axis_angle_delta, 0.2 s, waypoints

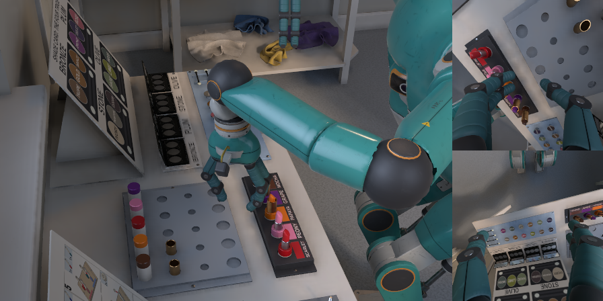R 385 -49 256, 0 0 -100, 0 100 0, 126, tips 0 -75 146, 12 74 147, -12 74 147. L 490 298 85, -6 2 -100, 94 -33 -7, 41, tips 0 29 146, 12 -28 147, -12 -29 147. Camera 517 1133 816, -1 -80 -60, -100 1 0

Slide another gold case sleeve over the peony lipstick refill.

right position: 0.0 0.0 0.0
left position: 4.3 2.1 -0.7; rotation: 0.46 -0.88 -0.13 0.4; gripper: 4.1; thumb: 0.0 0.0 0.0; index: 0.0 0.0 0.0; middle: 0.0 0.0 0.0
